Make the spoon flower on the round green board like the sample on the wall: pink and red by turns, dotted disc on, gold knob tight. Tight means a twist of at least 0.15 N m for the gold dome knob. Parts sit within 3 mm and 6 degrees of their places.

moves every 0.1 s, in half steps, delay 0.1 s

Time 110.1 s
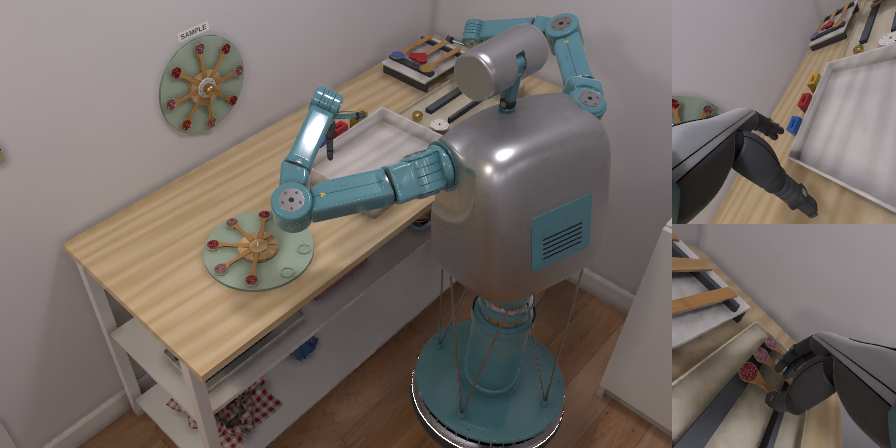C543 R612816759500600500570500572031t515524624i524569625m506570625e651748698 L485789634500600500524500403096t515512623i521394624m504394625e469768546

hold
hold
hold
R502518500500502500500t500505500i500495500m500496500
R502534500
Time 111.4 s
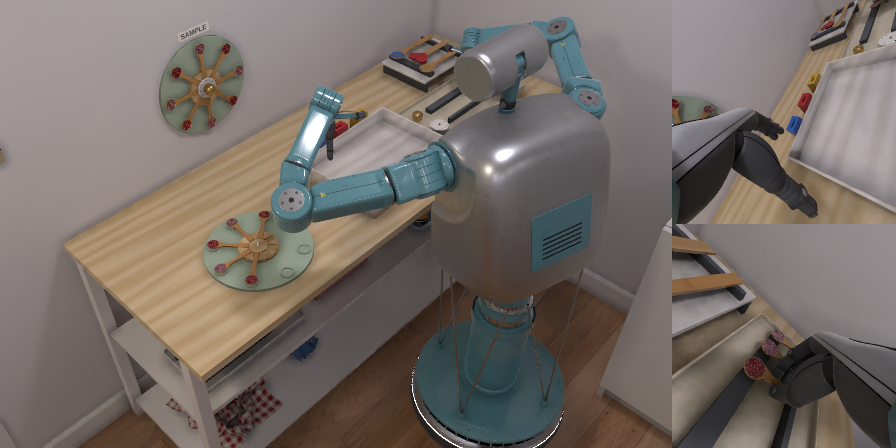C543 R612823759500600500570500571009t516534625i524556626m506559625e649751698 L485789634500600500524500403096t515512623i521394624m504394625e469768547

Rt500501500i499498500m501500500
Rt500506498i499497498m500499499
R500500500t501512496i498495498m500497498
R500492500t501515495i498494497m499494497
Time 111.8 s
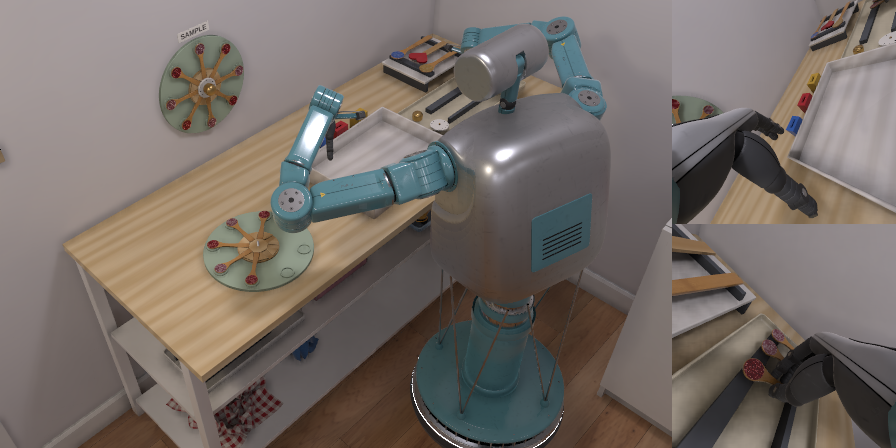C543 R612823759500600500570500571007t515535625i524555626m506559625e649751698 L485789634500600500524500403096t515512623i521394624m504394625e469768547

R500482500500498500500
R500468498500488500500i498492497m500493497
R496454493500472500500
R482434469498448500500
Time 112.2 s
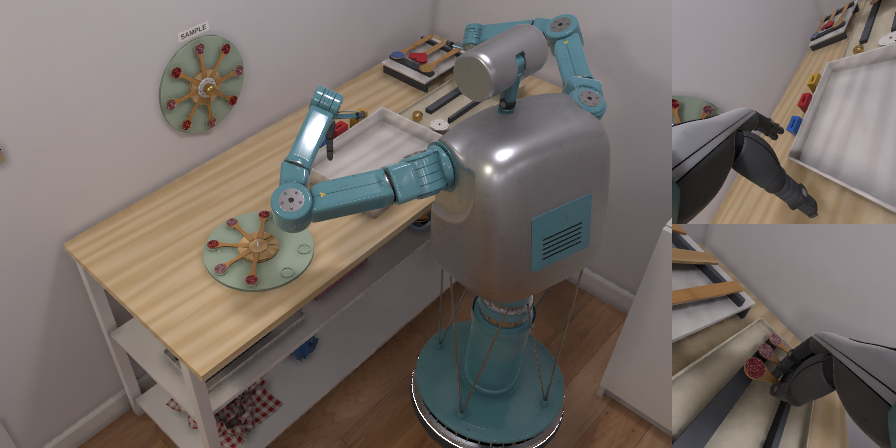C543 R612816758500600500563500578006t515536624i523555626m507558625e654747698 L485789634500600500524500403096t515512623i521394624m504394625e469768547

R467420444498428500500e575448477
R457432426500422500500
R453458421500428500500
R464482439498448500500
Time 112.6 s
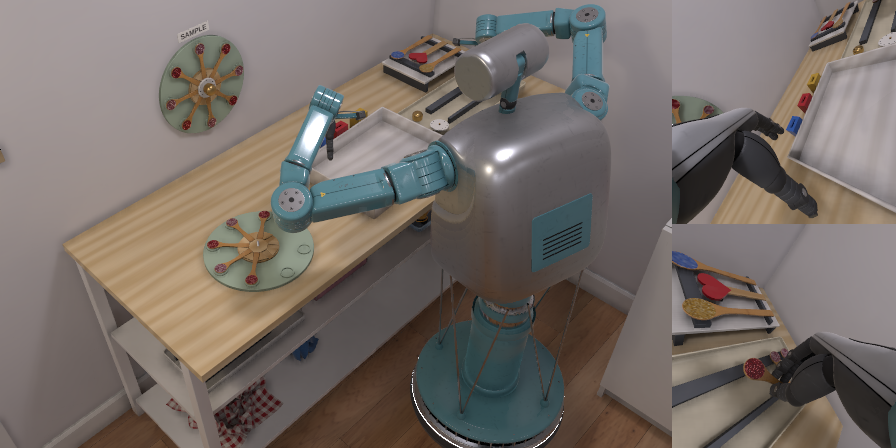C543 R605804746500600500520500598005t515536624i523555626m507558625e665740694 L486789634500600500524500403096t515512623i521394624m504394625e469768546

R478494462498470500500
R489500482498486500500
hold
hold
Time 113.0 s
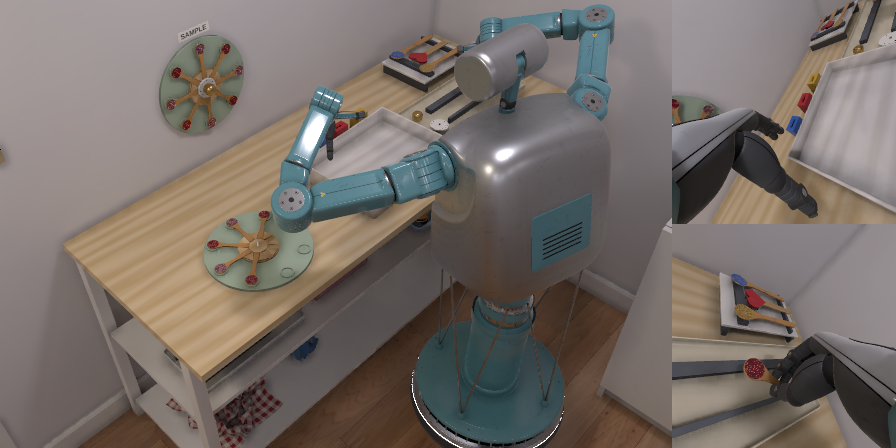C543 R600802739500600500500500600005t515536624i523555626m507558625e670740692 L485789634500600500525500403096t515512623i521394624m504394625e469768546

R500500500
B500501501
B499505505
B498514514
Rt503514496i499493498m499494498 B497523524
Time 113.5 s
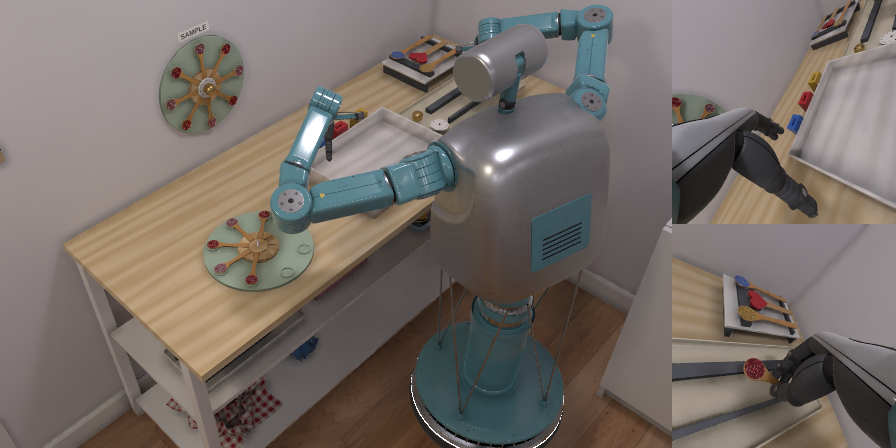C543 R596802738500600499498501600005t515536624i523555626m507558625e665740692 L483788630500600500526500404096t515512623i521394624m504394625e467768542

B496533533
B495541542
B493548549
R498498499502500500500 B492554556
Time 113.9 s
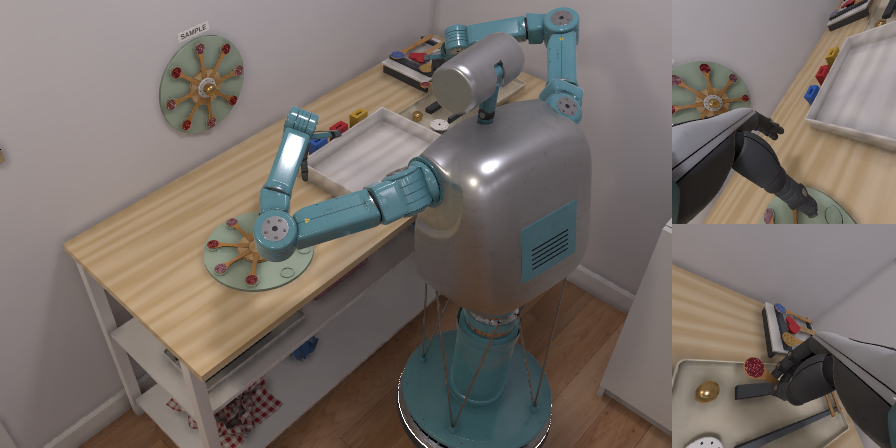C543 R561802724500600499486501599006t516536625i524555626m506558625e636740688 L462789603500600500538500408096t515512623i521394624m504394625e458768514

R500498498 B491559561
B490563565
B489565567
B489566569
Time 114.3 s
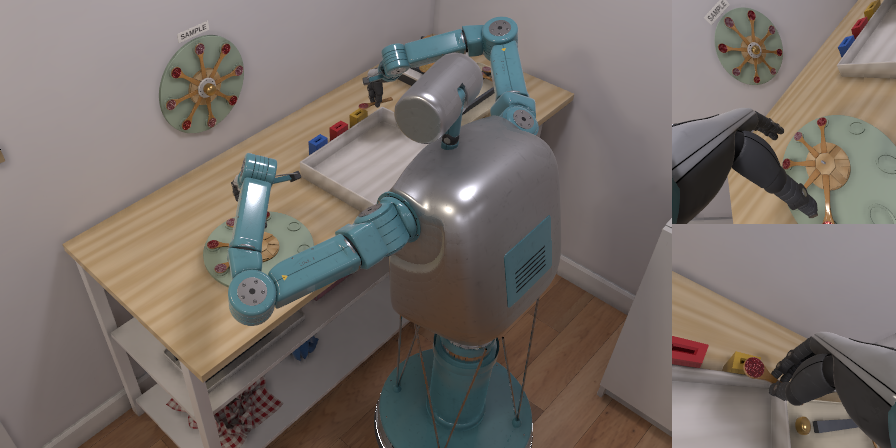C543 R510802694500600500467500594006t516536625i524555626m506558625e591740673 L437789556500600500556500417096t515512623i521394624m504394625e451768468

B489566568
B489564566
B490561563
B491556559
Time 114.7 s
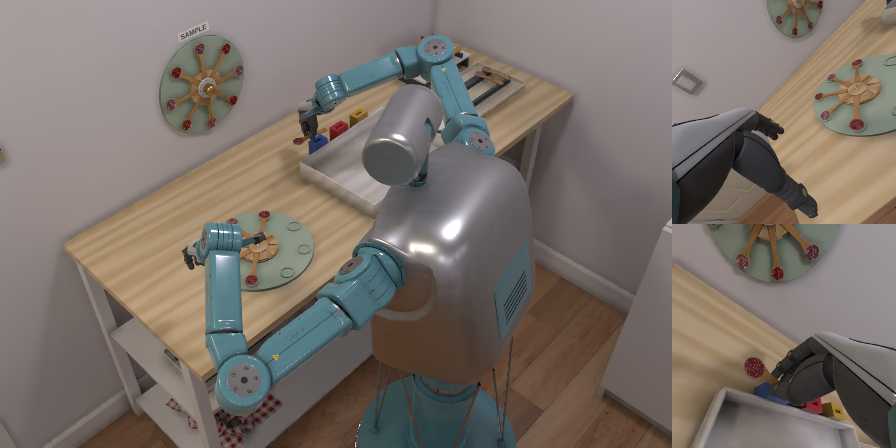C543 R465802652500600500448500585006t516536625i524555626m506558625e548740648 L422789502500600500571500430096t515512623i521394624m504394625e454768419

B492550553
B494544546
Rt501513495 B495536538
B497528529
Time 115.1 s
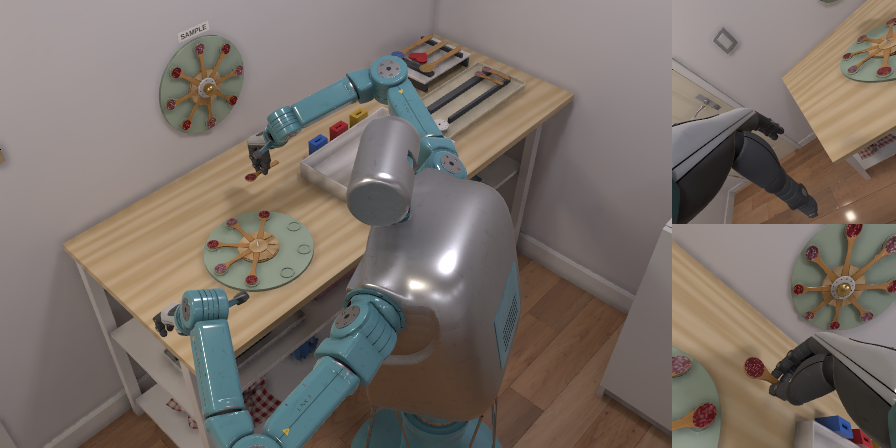C543 R439802617500600500436500577005t516536625i524555626m506558625e522740626 L418789463500600500581500441096t515512623i521394624m504394625e462768385

B498519519
B499509509
hold
hold
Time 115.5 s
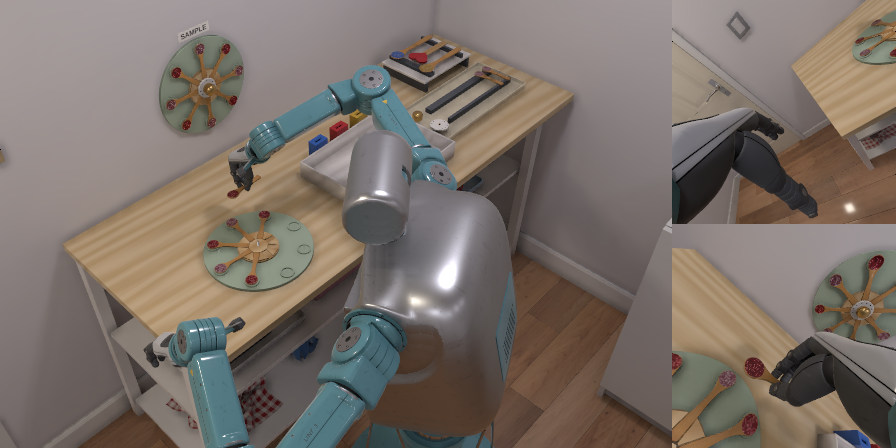C543 R433802608500600500433500574005t516536624i524555626m506558625e516740620 L418789453500600500583500444096t515512623i521394624m504394625e464768377

hold
hold
hold
hold
